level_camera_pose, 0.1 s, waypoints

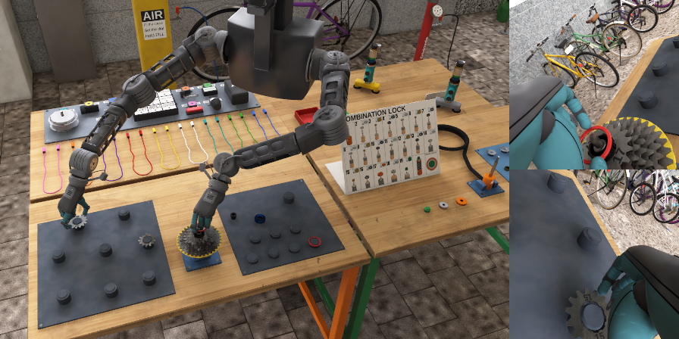R -602 1273 1190, -1 100 0, -47 -1 -88, 38, tips 15 10 114, 15 83 114, 6 44 74, -10 40 66. L -156 1176 1071, -16 97 -21, 36 25 90, 23, tips 17 -20 107, 17 -72 108, 6 -44 63, -10 -43 56. Base. Camera 1303, 1 65 76, 100 -2 0
R350818547499600500453499412038t500500500i500500500m500500500r500500500 L461794518484597479536525590023t500500500i500500500m500500500r500500500 B500500500

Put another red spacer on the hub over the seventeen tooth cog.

Rt499500500 L460796517484597479536525590008t500495499i501506498
